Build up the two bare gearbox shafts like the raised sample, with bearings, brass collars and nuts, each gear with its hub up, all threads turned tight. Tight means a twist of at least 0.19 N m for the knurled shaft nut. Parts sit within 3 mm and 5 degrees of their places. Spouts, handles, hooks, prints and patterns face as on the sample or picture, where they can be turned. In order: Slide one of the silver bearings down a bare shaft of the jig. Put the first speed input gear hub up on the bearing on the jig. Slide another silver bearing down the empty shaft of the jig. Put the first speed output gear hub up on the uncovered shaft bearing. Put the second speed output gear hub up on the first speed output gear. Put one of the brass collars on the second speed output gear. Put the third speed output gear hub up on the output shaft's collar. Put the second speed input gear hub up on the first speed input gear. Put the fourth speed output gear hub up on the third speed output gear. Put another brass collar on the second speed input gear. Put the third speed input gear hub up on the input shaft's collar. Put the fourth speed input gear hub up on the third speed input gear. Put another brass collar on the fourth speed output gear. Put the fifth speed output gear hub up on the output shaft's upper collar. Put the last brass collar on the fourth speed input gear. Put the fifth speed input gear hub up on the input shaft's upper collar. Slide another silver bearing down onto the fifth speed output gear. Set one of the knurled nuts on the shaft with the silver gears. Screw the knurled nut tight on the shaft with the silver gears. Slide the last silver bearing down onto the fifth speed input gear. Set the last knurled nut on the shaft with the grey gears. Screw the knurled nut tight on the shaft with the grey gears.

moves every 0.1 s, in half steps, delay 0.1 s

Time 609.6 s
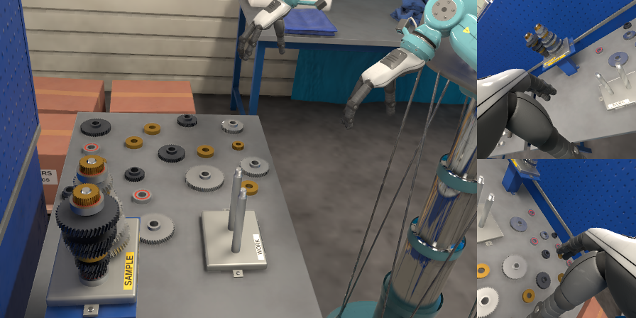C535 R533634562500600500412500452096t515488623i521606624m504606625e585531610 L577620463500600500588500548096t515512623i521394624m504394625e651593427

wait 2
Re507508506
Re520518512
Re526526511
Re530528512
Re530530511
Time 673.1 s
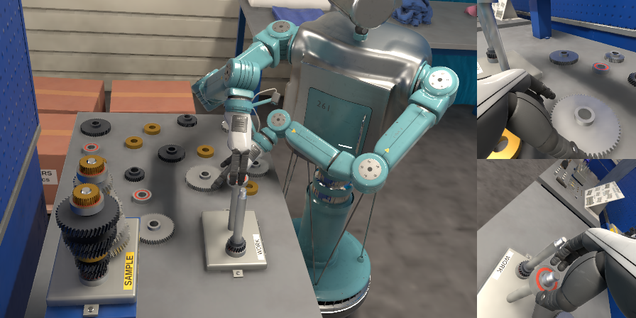C535 R518674483506600500493500400050t515514624i521577626m504580626e501666566 L510716536438577515524500597064t515506624i515400625m507456574e607692514

R492482500498500470500t500498500m500503499
R494480500498500470500
R494480500498500470500
R494484500498500470500
R494490500499500473500
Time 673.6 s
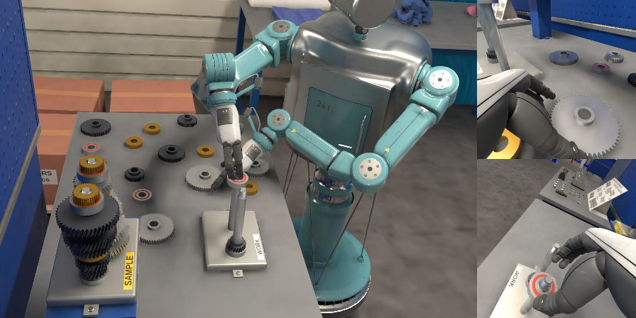C535 R518669483533594498493500400059t515510624i521584626m504584625e500666567 L510716536438577516524500597064t515506624i515400625m507456574e607692514

R496496501499502483500
hold
R500500500500500500500
hold
hold
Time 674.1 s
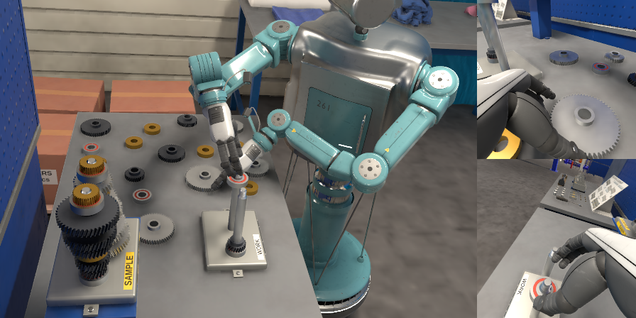C535 R517668483542591497493500400059t515510624i521584626m504584625e500667567 L510716536438577515524500597064t515506624i515400625m507456574e607692514

hold
Rt500498500i499503500m500495499
Rt499491501i497511501m500479490
Rt500483500i496517499m501466472
Rt500481499i495517498m502467458
Rm502483464
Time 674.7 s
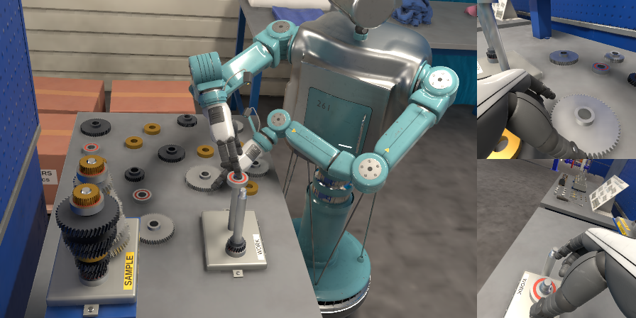C535 R517668483542591497493500400066t515494625i517600625m505550597e500667567 L510716536438577515524500597064t515506624i515400625m507456574e607692514

Ri498505498m501494478
hold
Ri500501500m500499496
Rt500499500
Rt500504501i500496501
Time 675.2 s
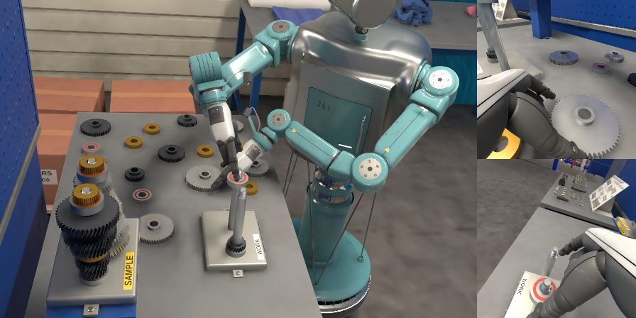C535 R517668483542591497493500400072t515488623i515606624m506544575e500667567 L510716536438577515524500597064t515506624i515400625m507456574e607692514

R500506500t500511501i500488502
R500512500t500513501i500489501
R500520500t500512501i500487501
R502524501i499488500
R502524501i499495500
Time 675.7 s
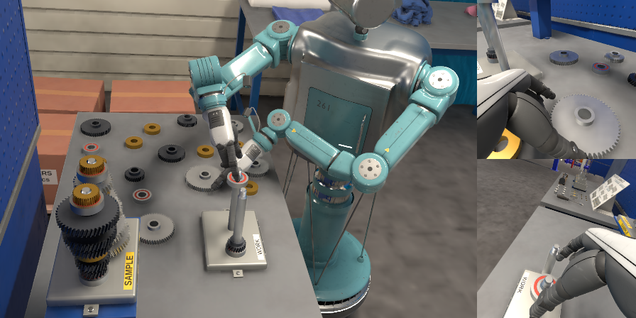C535 R517671483542591497493500400047t515504626i515588626m506544574e500670568 L510716536438577516524500597064t515506624i515400625m507456574e607692514

R500524500t500502498i500496500
R501526498t500506499e497510510
R501526498t500503500i501492500m500500499
R500520500t500498500i500501500m501500500
R500514500t500503500i500499500m500500501
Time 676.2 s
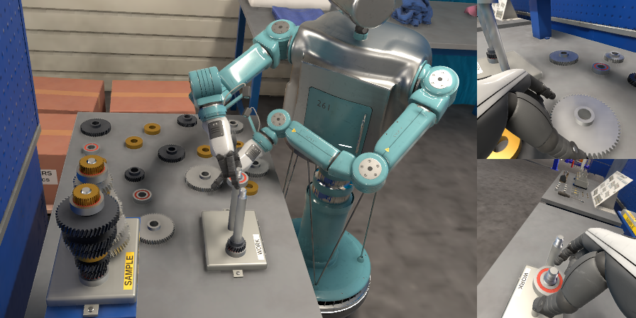C535 R518678483542591497493500400042t515506625i515583626m507544574e500673570 L510716536438577515524500597064t515506624i515400625m507456574e607692514

R500508500500498500500t500509500i500496500m500500501
Ri500489500
R500502500t500510500i500489500
Rt500510500i500494500
Rt501511498i502487497m500500498
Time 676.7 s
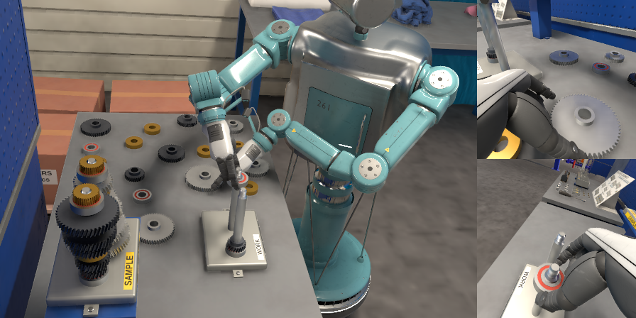C535 R518679483542591497494500400028t515517625i515576626m506544575e500673570 L510716536438577515524500597064t515506624i515400625m507456574e607692514

Rt502525494i503472492m500500497
Rt503537487i505461484m500500497
Rt503537488i505462485m500500497
Rt504539486i506459483m500500497
Rm500500497
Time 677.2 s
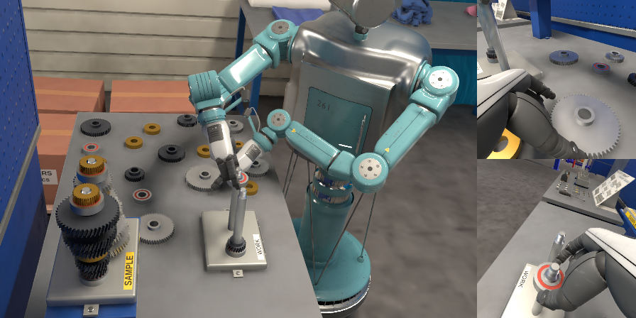C535 R518679483542591498493500400026t515518624i517574625m506544570e500673570 L510716536438577516524500597064t515506624i515400625m507456574e607692514

R500504500i504460484m500500497
R499512502t504537488i506462486m500500497
R499520502498500499500t503535489i506464487m500500497
R500526500t501532491i504466489m500500497
R500534500t500531492i506468490m500500497
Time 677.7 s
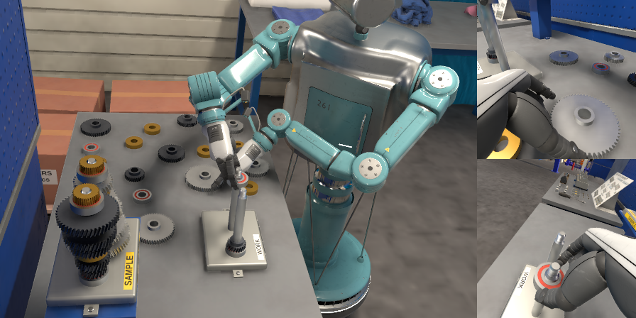C535 R517680483543590495493498400026t519518624i514574625m506544566e500674571 L510716536438577515524500597064t515506624i515400625m507456574e607691514

R500540500t498529492i505469491
R502540501502500501500m500501498
R502538501t499532491i503466489
R499522502
R501520502498500501500t500531491i504468489
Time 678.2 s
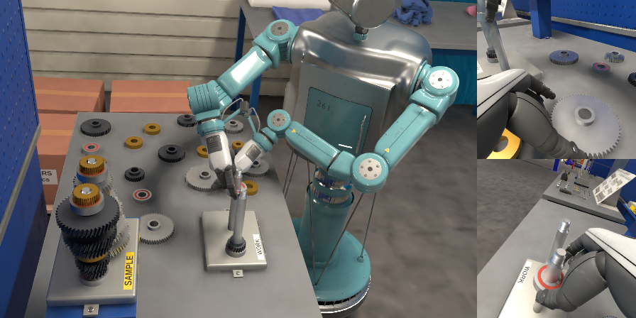C535 R517687483542590496493499400026t514518624i519574626m506545563e501678573 L510716536438577516524500597064t515506624i515400625m507456574e607692514

R502528501t503532491i501466488
R500540500500500500500t506534490i502464487
R498558499t505533491i503465488
R500578500t506534490i501464487
R499584502t503533490i506466488
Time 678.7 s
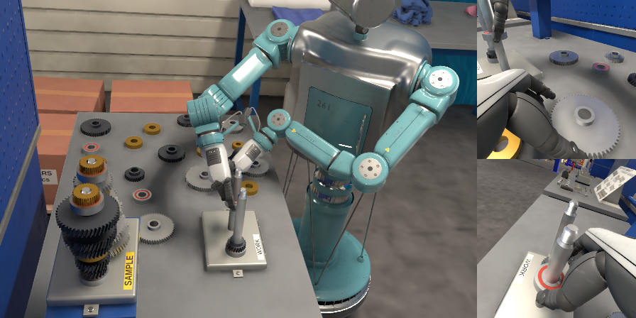C535 R518702483542590495493498400027t516518624i514574625m506545563e502684576 L510716536438577515524500597064t515506624i515400625m507456574e607692514

R499578502t501530492i505468490
R500562500t500529492i505470490
R500544500t500528493i505470491
R499524502i505471491
R499512502t500528493
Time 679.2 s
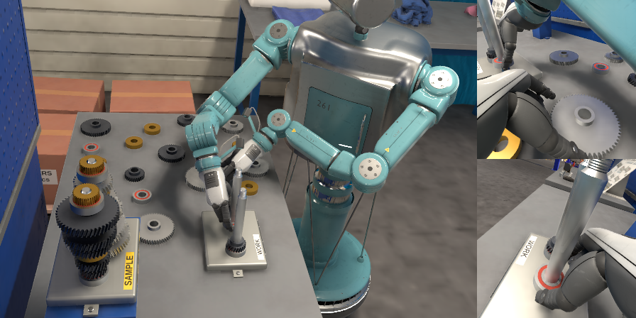C535 R518712483542590495493497400027t517517624i514574625m506545563e505689578 L510716536438577515524500597064t515506624i515400625m507456574e607691514

hold
Rt500530492i505468490
Rt499529493i504470491
R501508502t499513498i501486498
R501502502t500499500i499500500
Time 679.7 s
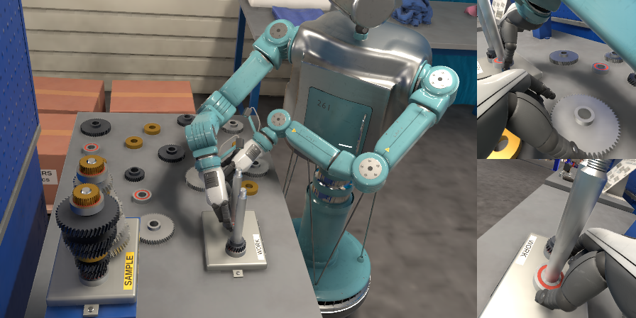C535 R518712483542590495493497400027t517517624i514574625m506545563e505689578 L510716536438577515524500597064t515506624i515400625m507456574e607692514

R499500502t500499500i501501500
R500500500t500498500i501501500
R500486500502500501500t500498500i500501500
R501466498504500499500t498501500i500499500m500499505
R501464496t499506499i501494499m500499511
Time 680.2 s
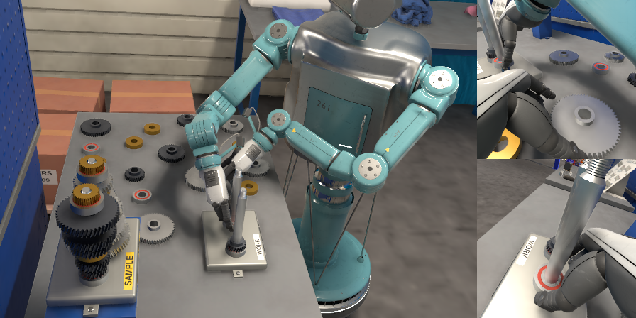C535 R518707483542591497493500400030t516515624i514576625m506544565e504688577 L510716536438577515524500597064t515506624i515400625m507456574e607692514

R501480498t499510499i502490499m500499507
Rt500512498i502489498m500501500
Rt500501501i500499501m500500503
Rt499501501i499501501
R500502500t499498501
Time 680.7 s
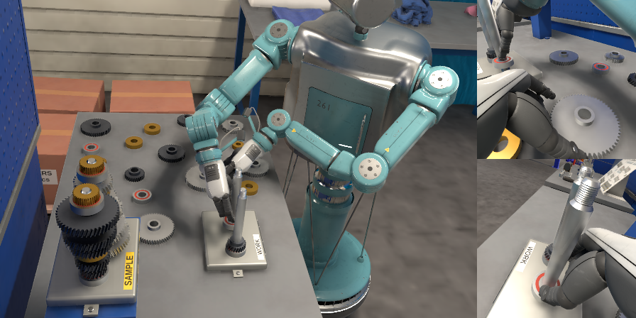C535 R518706483542590497493500400018t515523624i516569625m506543573e504687576 L510716536438577515524500597064t515506624i515400625m507456574e607692514

R500504500t500505499i500494499m500501500
R500506500t500501500i500499500m500500501
R500508500
R500510500
R500512500
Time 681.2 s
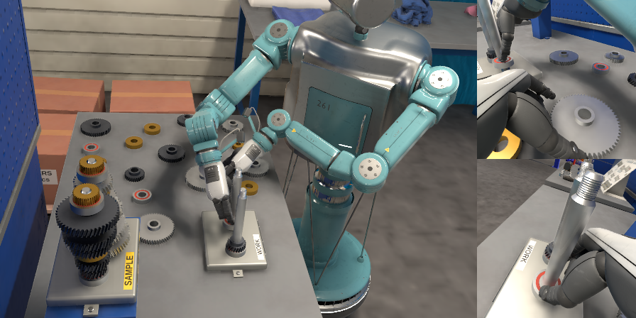C535 R518708483543590497493500400016t516524624i515568625m506543575e504687577 L510716536438577515524500597064t515506624i515400625m507456574e607692514

R500516500
R500522500t499501500
R500530500502500501500
R502536501
R502538501t497502500i499502500
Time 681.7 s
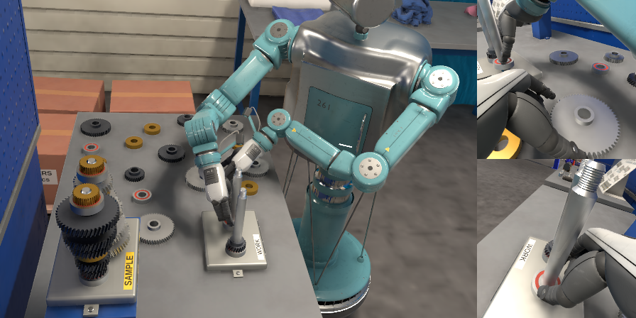C535 R517710483543590496493499400016t517524624i516567625m506543575e505688577 L510716536438577515524500597064t515506624i515400625m507456574e607692514

R501538502
R501538502t496503500
R501538502i499503501
R501540502t495503500
R501544502
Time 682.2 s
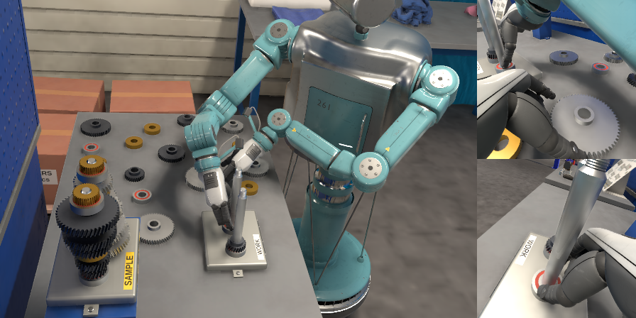C535 R517712483543590496493499400016t518525625i515568625m506543575e505689577 L510716536437577515524500597064t515506624i515400625m507456574e607691514

Rt493502500
Rt493502499i499503501
Rt492502499
Rt491503499
R503544503
R503548503t490504499i498505501
hold
Rt489504499
R497504495500500500500
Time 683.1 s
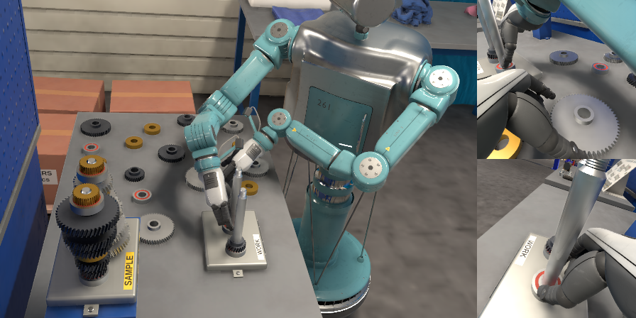C535 R517712483543590496493499400016t517524624i515567625m506543575e505689577 L510716536437577515524500597064t515506624i515400625m507456574e607692514

Rt489505499i499506501
Rt491503499i500503500
Ri501498499
Rt496504499i501497499
R498508499t497499500i500502500
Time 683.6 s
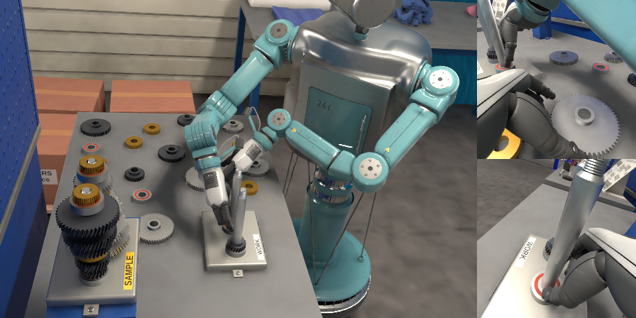C535 R517711482543590496493498400016t511525624i515570625m506543575e505689577 L510716536437577515524500597064t515506624i515400625m507456574e607692514

R498502501t498498500i500503500
R498496501t499497500
R498490506501500502500t500496500
R500486506503500503500t504501500i500499500 L500502500
Rt505507499i500495499m500500499
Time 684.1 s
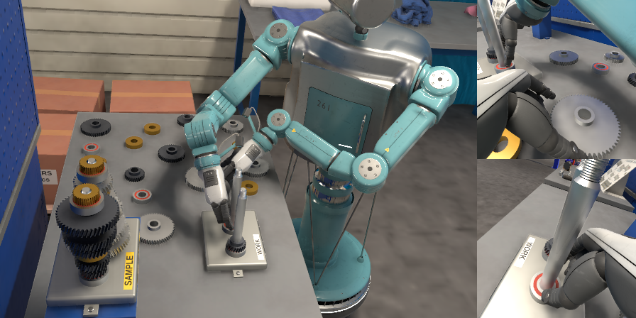C535 R517709483542591497493500400020t511522624i515573625m506543575e504688577 L510716536438577515524500597064t515506624i515400625m507456574e607692514

R500502500t504502500i500499500
R500510500t502500500i500499500
R502514501t501503500i500497500
R502516501t501499500i500498500m500500501
R500516500t501502500i501497500m500501500
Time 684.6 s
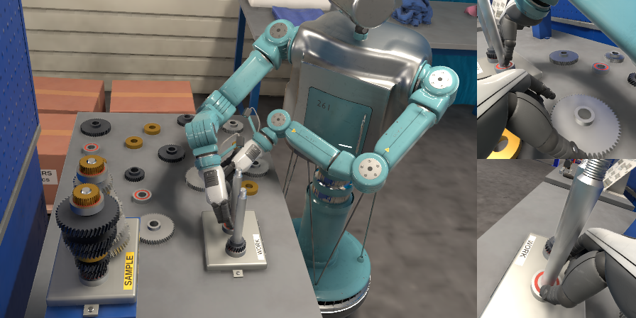C535 R517712483542591497493500400014t515527624i515569625m507543574e505689577 L510716536438577515524500597064t515506624i515400625m507456574e607692514

R500516500t500498500i500500501
R500518500
R500524500t499498501i499501500m500500501
R502532501t499498501
R501538502t498498501
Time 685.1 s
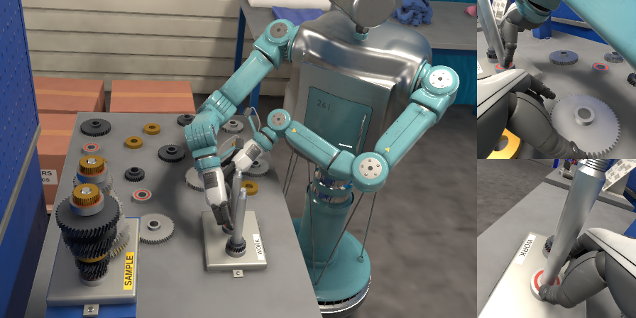C535 R517712483542591496493499400015t517526624i516567625m507544575e505689577 L510716536437577515524500597064t515506624i515400625m507456574e607692514

R501544502
R503550503t496498501
R503552503t495498501i499503501
R505554504t494498501
Rt493498501i498504501
Rt492498501
